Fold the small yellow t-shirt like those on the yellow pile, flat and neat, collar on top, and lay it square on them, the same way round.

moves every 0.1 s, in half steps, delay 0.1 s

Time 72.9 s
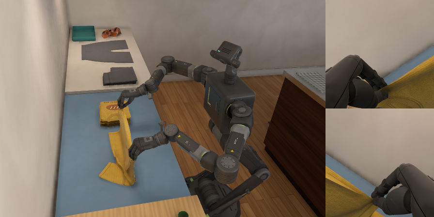C534 R449740607454588489414453479000t514542625i522549625m508554628r488547622l472549609e519704693 L475739502454588489586547521000t515463625i521448626m504447627r488453622l473451609e576712457

hold
hold
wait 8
R508500501 L508500501
R512504503 L512504503
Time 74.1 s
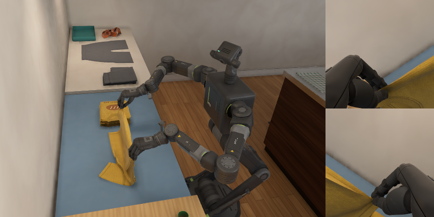C534 R450740607454588488414453479000t514542625i522549625m508554628r488547622l472549609e519704693 L476739502454588489585547521000t515463625i521448626m504447627r488453622l473451609e576712457

R519508506502500500500 L520508504498500498500
R523510506502500498500 L524510504
R529514507 L527514507
R531518509 L531520507500500498500
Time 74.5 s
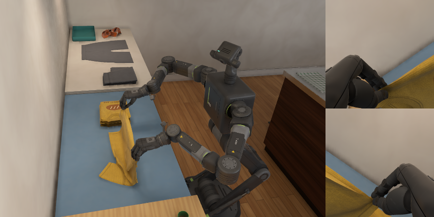C534 R454742608455589489414454479000t514542625i522549625m508554628r488547622l472549609e521705694 L480741503455588488586547521000t515463625i521448626m504447627r488453622l473451609e578713457

R537522512500500498500 L537524510
R541526512 L541526508500500496500
R543526510502500496500 L543530510
R543530510 L541530510500502496500
